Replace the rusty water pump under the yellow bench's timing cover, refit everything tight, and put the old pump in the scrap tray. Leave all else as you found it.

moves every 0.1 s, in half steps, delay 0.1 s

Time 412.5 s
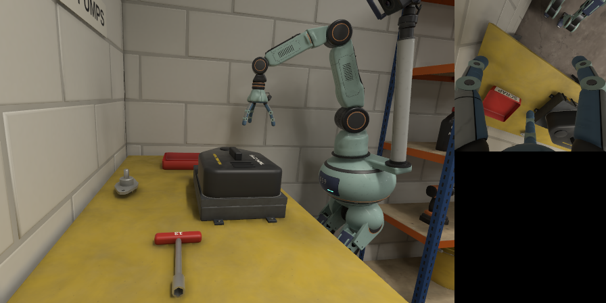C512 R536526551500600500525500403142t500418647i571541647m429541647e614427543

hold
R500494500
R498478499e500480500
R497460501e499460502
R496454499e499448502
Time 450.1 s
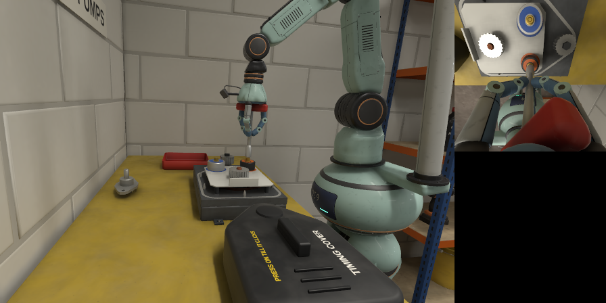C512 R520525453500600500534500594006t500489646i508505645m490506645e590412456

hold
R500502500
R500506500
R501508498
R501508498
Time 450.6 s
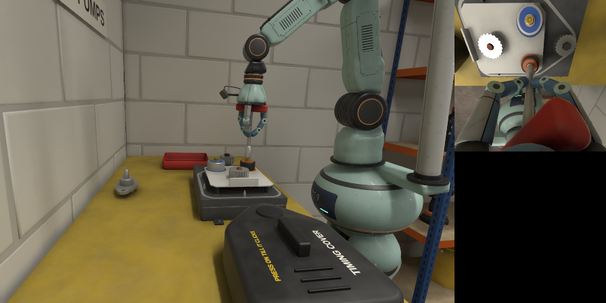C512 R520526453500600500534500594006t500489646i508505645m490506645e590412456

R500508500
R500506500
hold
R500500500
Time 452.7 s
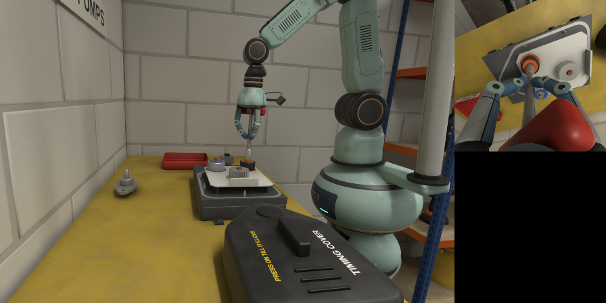C512 R520528453500600500446500416006t500488646i509505645m490505645e589412456

R497498501502382501500
R497498501502382501500
R498498499502384501500
R498498499501384503500
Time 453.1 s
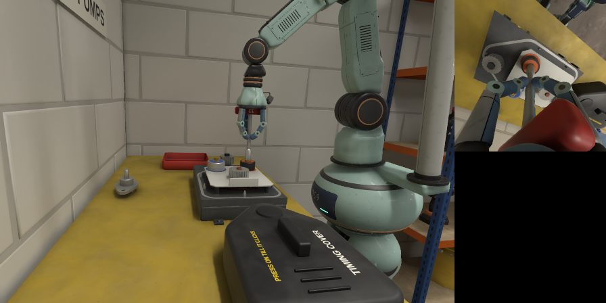C512 R520528453501600500542500409006t500488646i509505645m490505645e588412456

R499498502501382503500
R499498502502384501500
R498498499500394500500
R498492499499452502500
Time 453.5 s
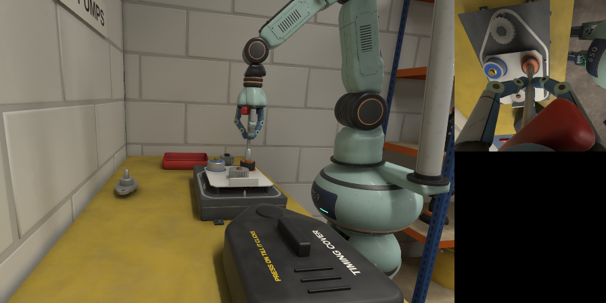C512 R520528453501600500596499473006t500488646i509505645m490505645e588412456

R500486500501510503500t500519489i482487487
R500484500502526501500
R498486499500526500500
R498490499499558502500
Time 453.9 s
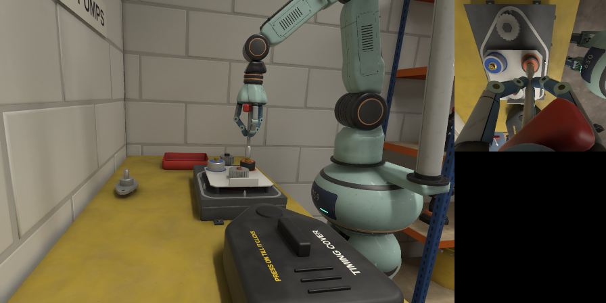C512 R520525452500600500593500462006t500488646i509505645m490505645e590412456

R500496500499594502500
R502498501500610500500
R502500501498612499500
R500500500498614499500
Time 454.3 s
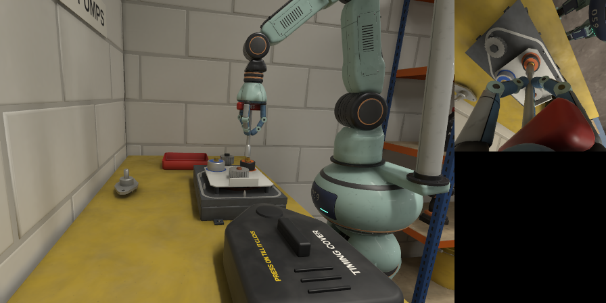C512 R520525453500600500540500408006t500488646i509505646m490505645e591412456

R500498500500614500500
R500498500500614500500
R500500500500614500500
R500500500498612499500
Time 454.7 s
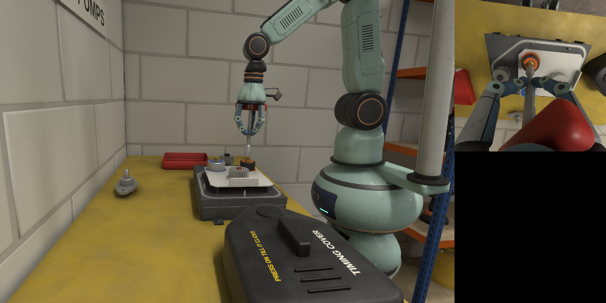C512 R520525453500600500456500410006t500488646i509505646m490505645e591412456

R500498500498614499500
R500498500500614500500
R500500500500614500500
R502500501500614500500i483487487m520488485
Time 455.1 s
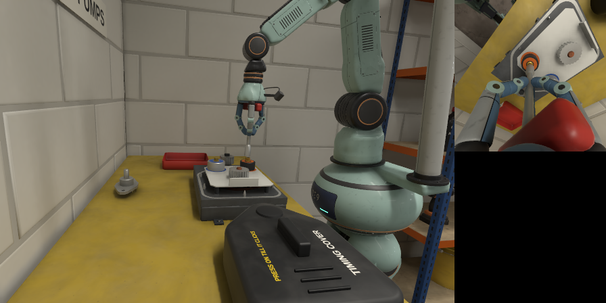C512 R520525453500600500406500465006t500488646i509505646m490505645e591412456

R502498501500614500500
R500498500500614500500
R500498500500614500500
R500500500499612502500
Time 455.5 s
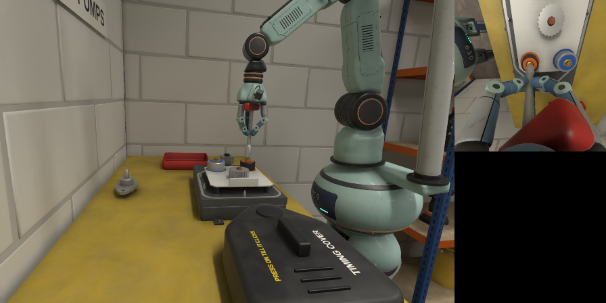C512 R520525453500600501419500558006t500488646i509505646m490505645e590412456

R501500498499612502500
R501498498498616499500
R500498500500614500500
R500498500500614500500
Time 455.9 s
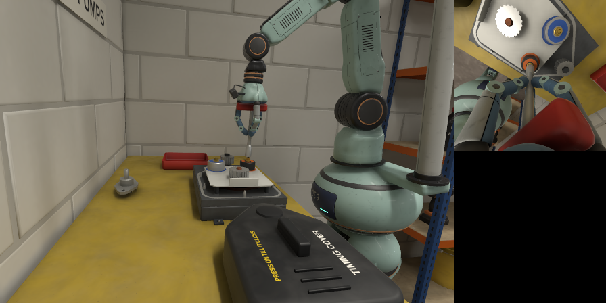C512 R520525453500600500481500598006t500488646i509505646m490505645e591412456

R500498500500612500500
R500498500500614500500
R500500500500604500500
R500500500500566500500
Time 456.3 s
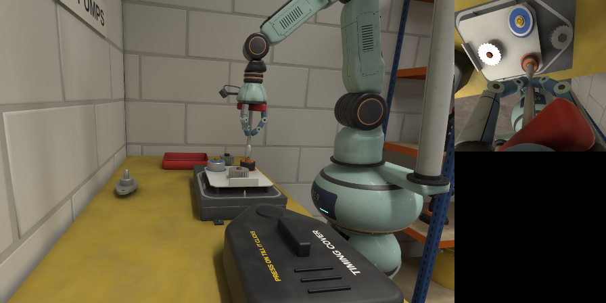C512 R520525453500600500561500579006t500488646i509505646m490505645e591412456

hold
R500498500500504500500
hold
hold
R501502498
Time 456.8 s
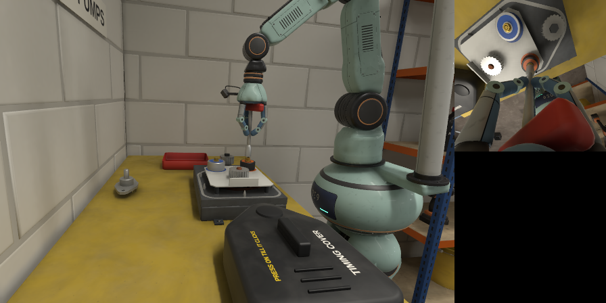C512 R520525453500600500575500566006t500488646i509505646m490505645e590412456

R501506498
R500508500
R500508500
R500506500
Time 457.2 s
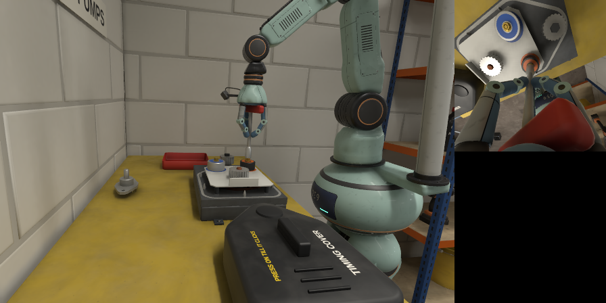C512 R520527452500600500575500566006t500488646i509505646m490505645e589412456

R500506500i484486487m520487485
hold
hold
hold
R500500500499454502500
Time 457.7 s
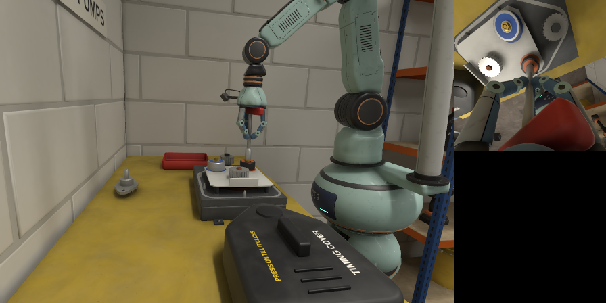C512 R520528452500600500575499566006t500488646i509505646m490505645e589412456

R500500500499408502500
R500500500500394500500
R500500500500390500500
R500500500500392500500
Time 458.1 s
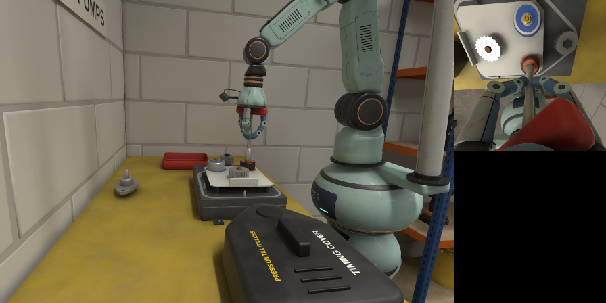C512 R520528452500600500520500598006t500488646i509505645m490505645e589412456

R502500501500392500500
R500500500500390500500
R500500500500390500500
R502500501502390501500
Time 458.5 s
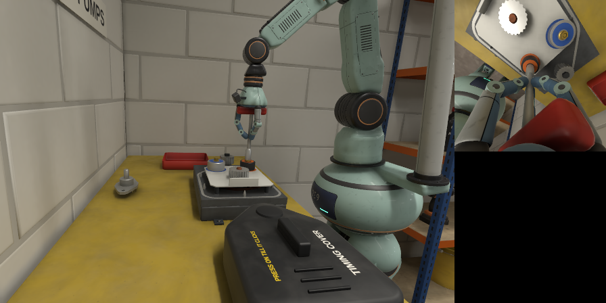C512 R520528452500600500450500587006t500488646i509505645m490505645e589412456

R502498501502390501500
R500498500500390500500
R499500502500390500500
R499500502500390500500
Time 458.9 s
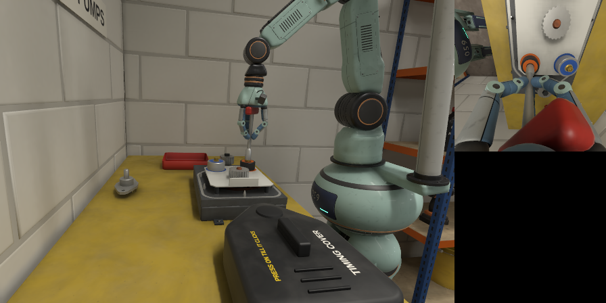C512 R521528452500600500401500511006t500488646i509505646m490505645e589412456

R500498500502392501500
R500498500502392501500
R500500500502392501500
R499500502502390501500
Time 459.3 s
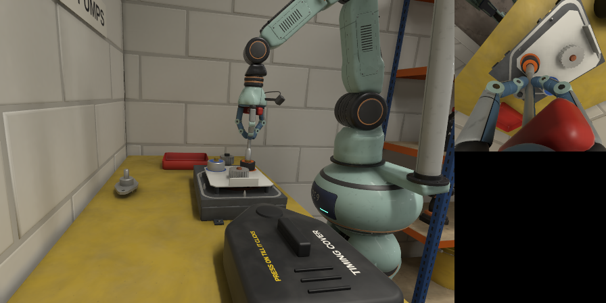C512 R521528453500600500425500434006t500488646i509505646m490505645e589412456

R499498502503390499500
R499498502503392499500
R499500502500390500500
R499498502500390500500
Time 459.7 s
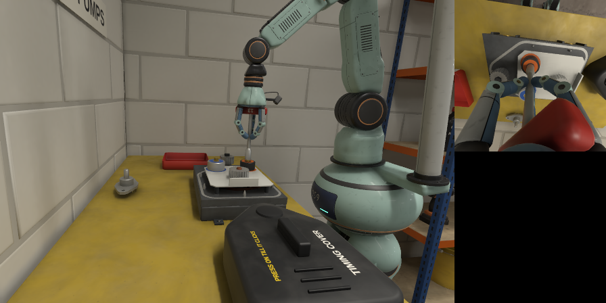C512 R521528453500600500498500400006t500488646i509505646m490505645e589412456

R500498500502392501500
R500500500502390501500
R500498500502390501500
R498498499502392501500
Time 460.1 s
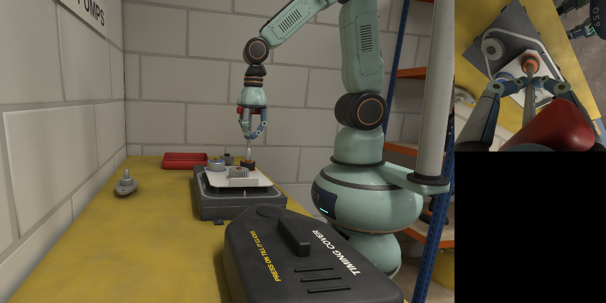C512 R520528453500600500572500431006t500488646i509505646m490505645e589412456

R500498500500400500500
R499492502500456500500
R499486502500510500500t500520488i484487488m519487485
R500482500499526502500
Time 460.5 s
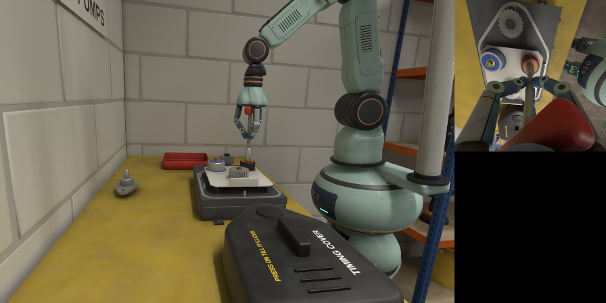C512 R520528453500600500597500476006t500488646i509505646m490505645e589412456

R500486500501528503500
R501492498500558500500
R501496498500594500500
R500498500500608500500
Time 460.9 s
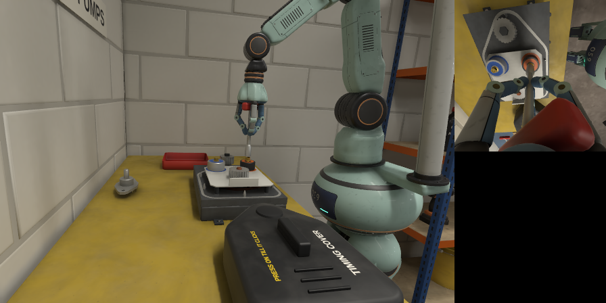C512 R520525453500600500580500441006t500488646i509505646m490505645e591411456

R500498500498612499500
R500498500498614499500
R500500500500616500500
R500500500500614500500
